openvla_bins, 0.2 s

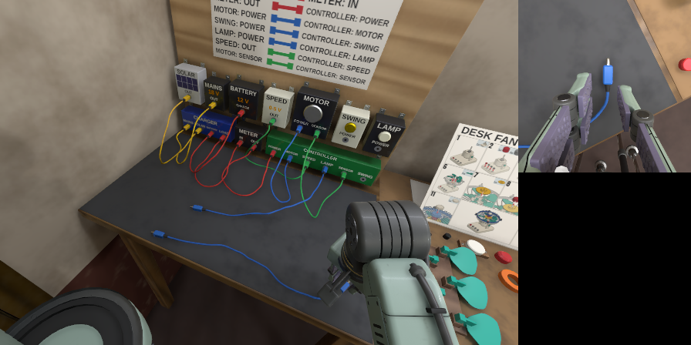R 174 213 460, 13 60 79, 62 57 -53, 26. Base. Camera 523, 8 -73 -68

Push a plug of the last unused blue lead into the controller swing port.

126 133 129 126 130 129 55 128 128 128
